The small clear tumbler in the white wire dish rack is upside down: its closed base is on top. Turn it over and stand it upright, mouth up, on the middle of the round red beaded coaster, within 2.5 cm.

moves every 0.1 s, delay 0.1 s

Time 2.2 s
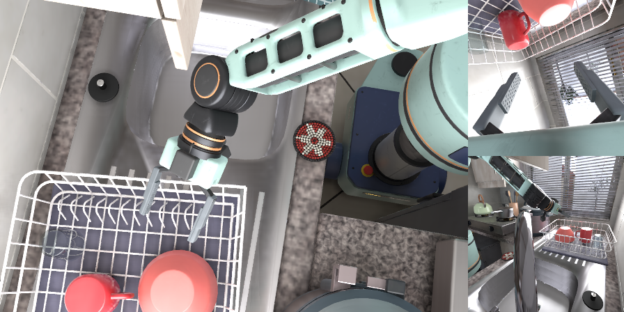C576 R473691268461547421587489451080e574608325

R426518497504519503500
R426519495503519504500
R428520495503519504500
R432520494503519504500
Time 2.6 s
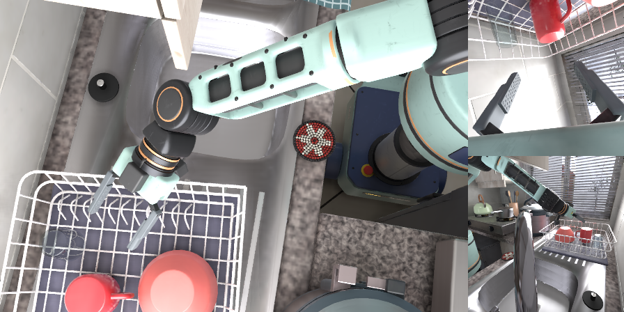C576 R450696267445549432576494435080e565621320

R438519494503517503500
R450516494503514503500
R464512496502510502500
R478507497501507502500
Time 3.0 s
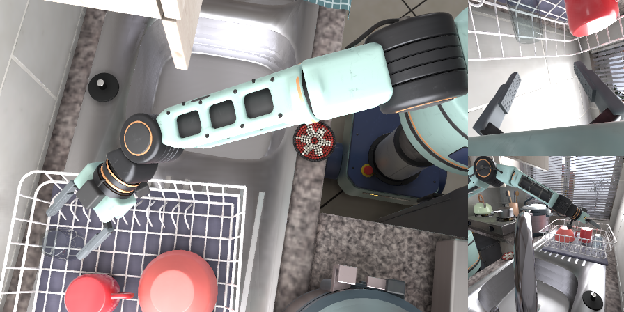C576 R430703265433549445563498422080e557638314

hold
hold
hold
hold
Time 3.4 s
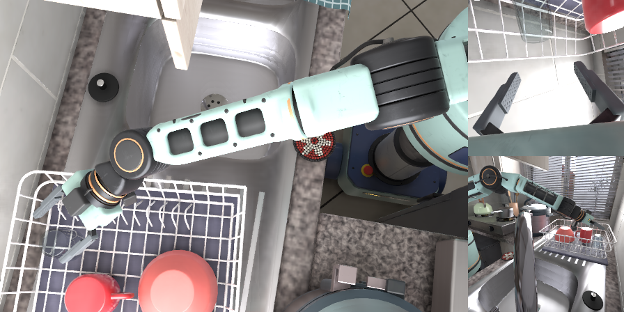C576 R425705264429549449558500419080e556645312

hold
R500499500
R500500500
R499502500500501500500
R497507499500502500500
R494514498500505501500
R492520497499507501500
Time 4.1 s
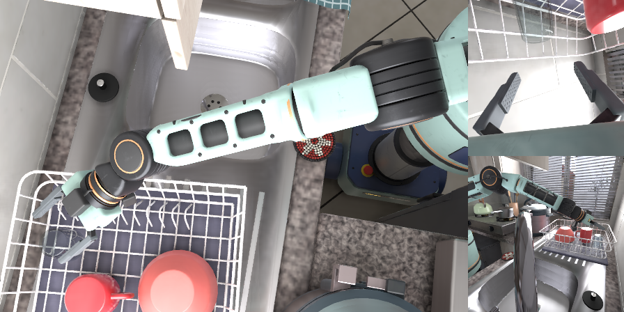C576 R424705264428548450557500418080e555645311

R491526497499510502500
R490528497499510502500
R489529497499511502500
R489530497499511502500
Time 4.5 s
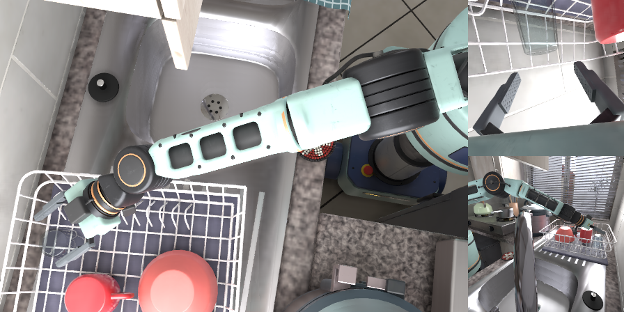C576 R422712263423547456550500413080e554651310

R489529496499511502500
R490526496499510502500
R492521497500508502500
R494515498500506501500
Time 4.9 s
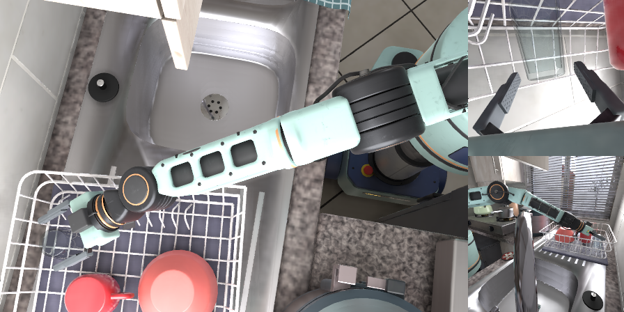C576 R418721262418545465540500408080e553661308

hold
R498503500
hold
hold
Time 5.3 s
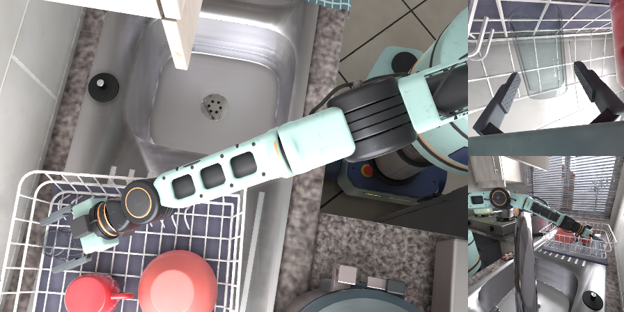C576 R417725261416544469535500406080e552667307

hold
hold
R500499500500500500460
R500499500500500500460
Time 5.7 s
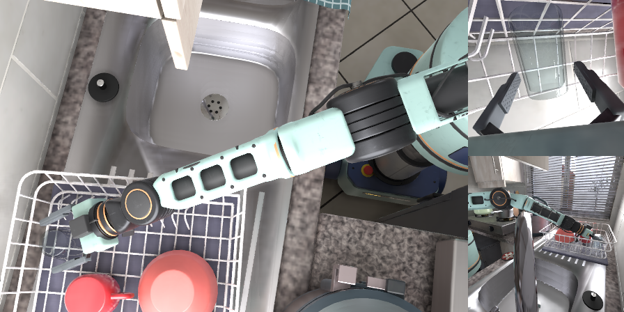C576 R417725261416544469535500406080e552667307

R500499500500500500460
hold
R500499501500500500460
R500500500500500500490
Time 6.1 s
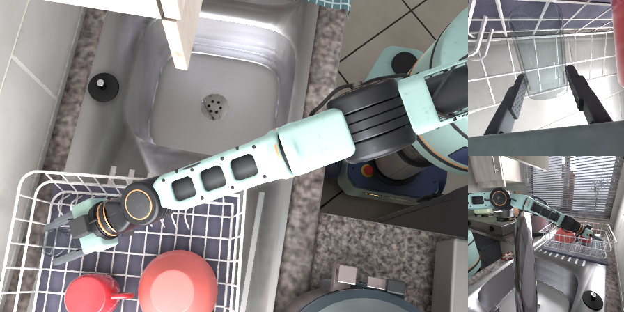C576 R417725261416544469535500406054e553667307

R500499500500500500490
R500497500500500500490
R501494501
R502485501
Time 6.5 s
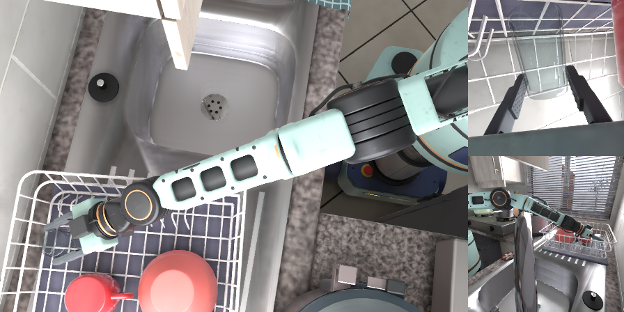C576 R416725261416544469535500406054e553668306

R504472502501500500500
R506461503504499501500
R511454504509498501500
R515452506514496502500
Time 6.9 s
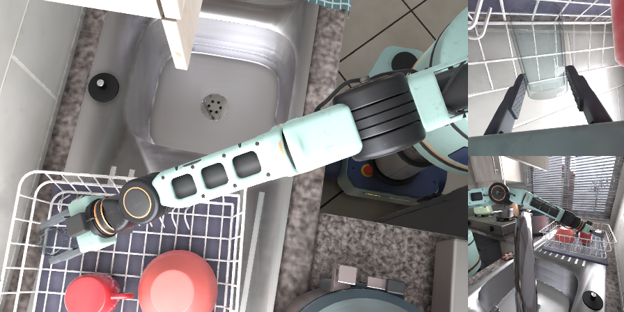C576 R417717262416544469535502406054e554661306

R520453508519495502500
R524457513523494502500
R528461515524493501500
R533465516525493501500
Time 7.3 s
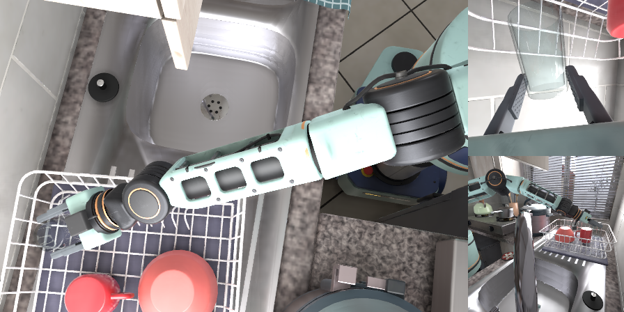C576 R423703264416548474540521411054e560646301

R537469518524492500500
R540474519524492500500
R542478520524492500500
R544482520524491499500
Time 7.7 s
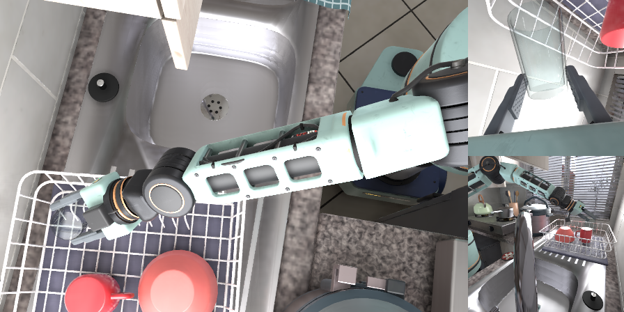C576 R434694270417553480547544423054e569630298

R546485519524491499500
R547488520524490498500
R548490521524490498500
R549493521524489497500
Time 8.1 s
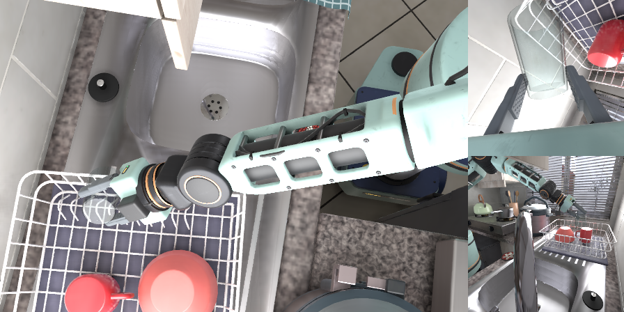C576 R448689276419557486554561442054e580616297

R550495522524489497500
R551498522524489497500
R551500523524488496500
R551502522523488496500
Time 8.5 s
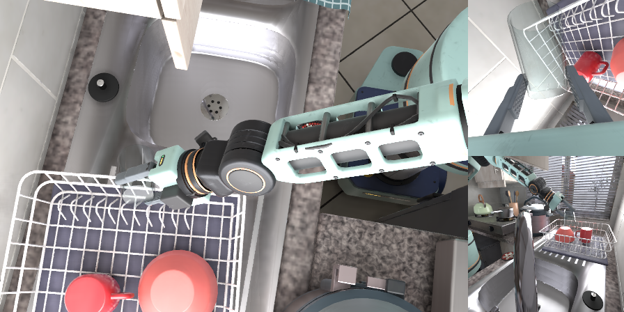C576 R463688283422562492561572465054e591606297

R551504522523488495500
R551506522522487495500
R550507521522487494500
R550509521522486494500
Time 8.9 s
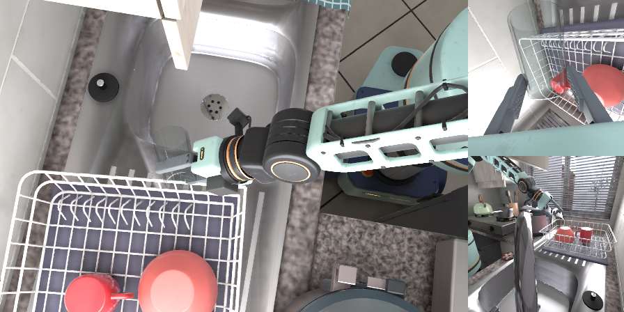C576 R479689290425567497567574492054e602599297

R550511521522486494500
R550513521521486494500
R550515521521486493500
R549517521520485493500
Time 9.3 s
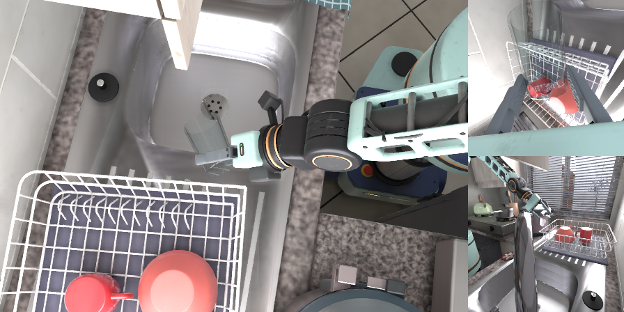C576 R494692297429571502570569519054e611594298

R549519520520485492500
R548520520519485492500
R547522520519485492500
R546523519518484492500
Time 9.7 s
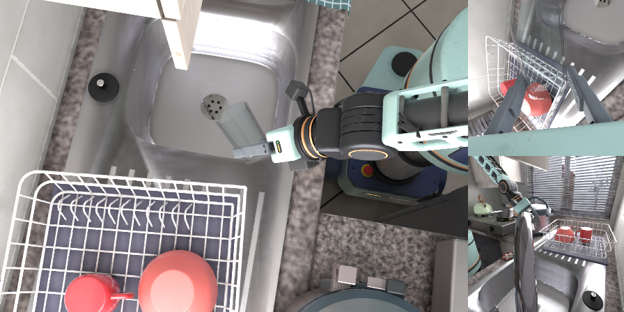C576 R509698303434575506570557544054e619591298

R545525519518484492500
R544528519517483491500
R543530517517483491500
R542532517516483491500
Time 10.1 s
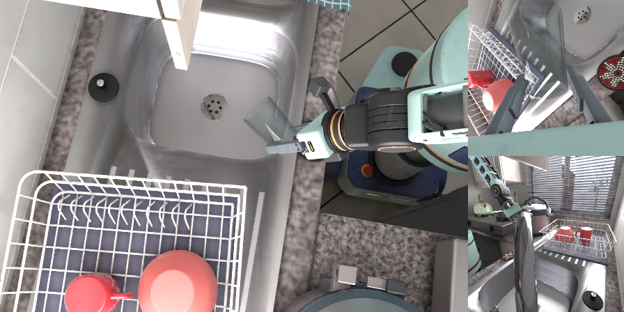C576 R523706309439579510564541565054e623589299

R541534517516483490500
R540537516516482490500
R539540515515481490500
R536542514515481490500
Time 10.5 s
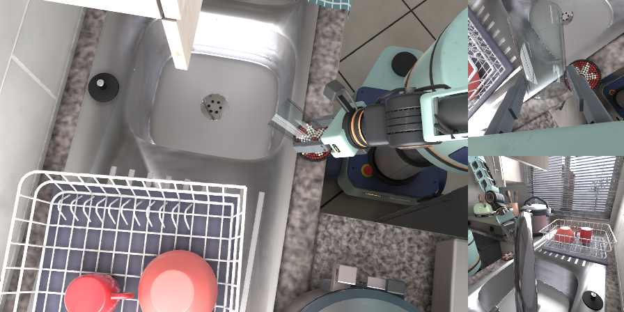C576 R535717315445582513553522582054e622590298

R533543513514482490500
R527538511511484491500
R521530508508488493500
R513519506505492495500
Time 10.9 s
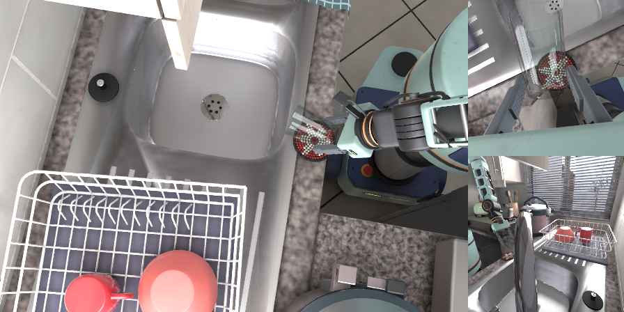C576 R545730319451586516537504593054e616594294

hold
hold
hold
hold
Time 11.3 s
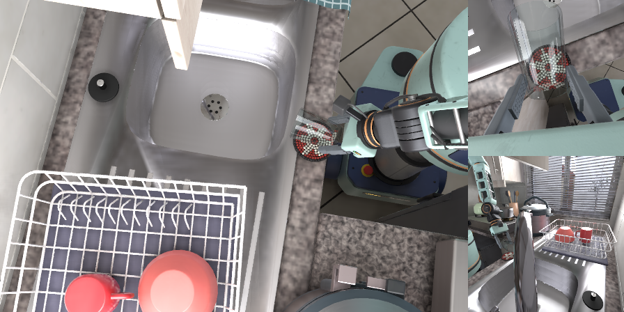C576 R547734320453587516532500595054e612596293

R501499500
R501500500
R501505500500500501500
R500511501501500502500
R500519501501500503500
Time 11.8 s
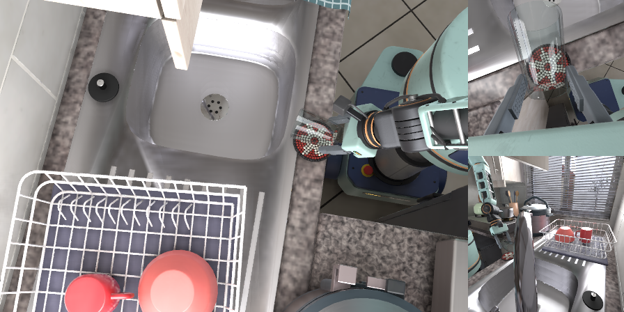C576 R548735320452586516532500595054e612596293

R501524501501500503500
R501524501
R501521501
R500515501500500501500
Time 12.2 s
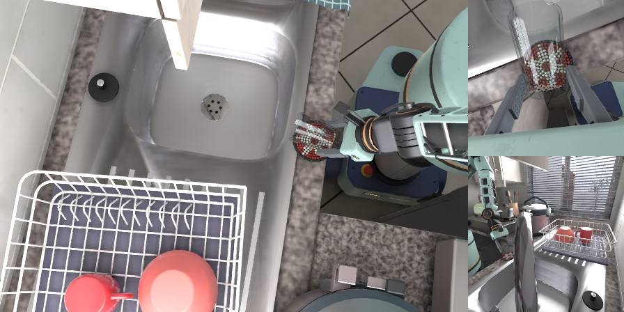C576 R548742320450585517532500595054e607603287

R500510500
hold
R500502500
hold
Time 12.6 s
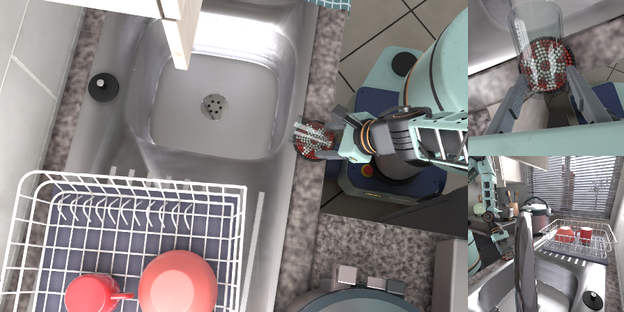C576 R548745320450585517533500595054e604607285

hold
R501501500500500500512
hold
hold
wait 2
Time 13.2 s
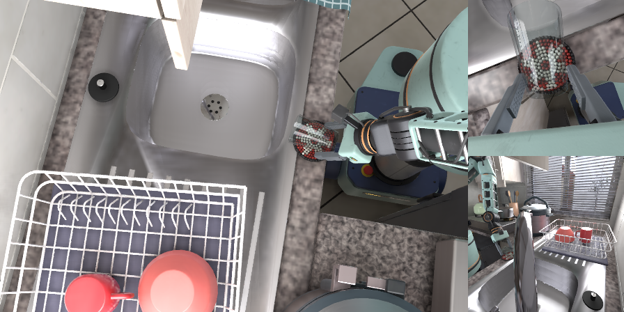C576 R548745320449585517533500595065e604607284

hold
R500500501500500499508
R499500501499500495500
R497500501497500491500
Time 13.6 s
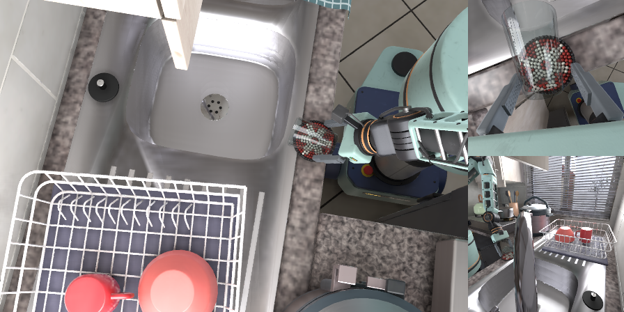C576 R548746320450585517533500595074e604607284

R496499501494500485500
R495498502492500481500
R494498503492500478500
R494497504492500478500
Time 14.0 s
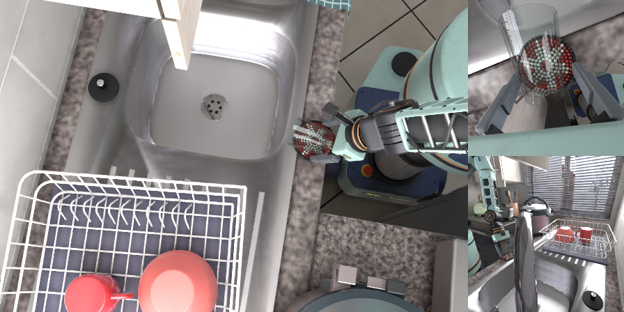C576 R547746320461591513533500594074e598602296

R494497503492499478500
R494497503492499478500
R495497502491500477500
R497497501490500476500
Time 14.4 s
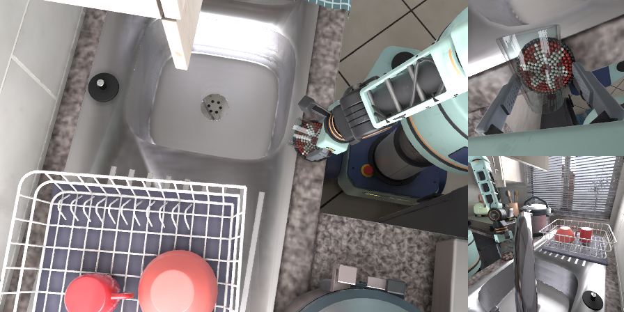C576 R545745321484598506532499595074e588597319

R500498499490500475500
R503498498490500475500
R504498498490500475500
R505499497490500475500
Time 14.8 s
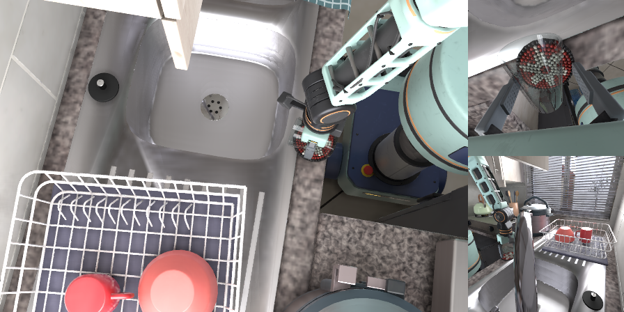C576 R545745322510600497532499595074e579600336

R505499498490500475500
R505499498490500475500
R504498498490500475500
R504498499490500475500
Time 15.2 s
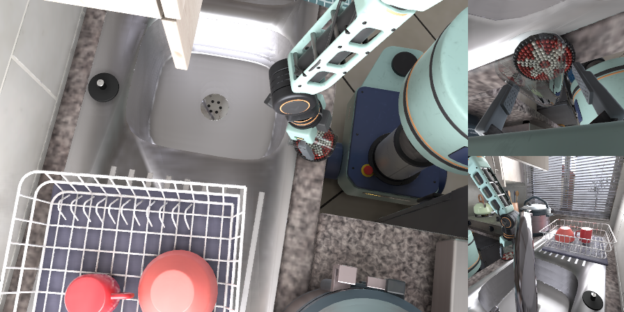C576 R546745321536593488532500595074e571608345

R504498499490500475500
R504498499491500475500
R503498499492500477500
R503498499493500481500
